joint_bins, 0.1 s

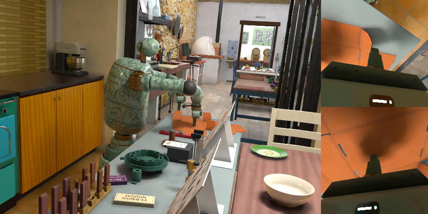R joints 103 13 -111 91 -107 68 -120, 496 14 795, 2 21 -98, 3 98 21, 0. L joints 87 56 -84 131 115 -114 111, 393 226 844, 0 6 -100, 3 100 6, 0. Torso joints 231. Base. Camera 227 -2148 1372, 1 98 -21, 100 0 7

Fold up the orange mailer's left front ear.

128 128 128 128 128 128 128 0 128 120 130 128 130 125 137 0 128 128 128 128
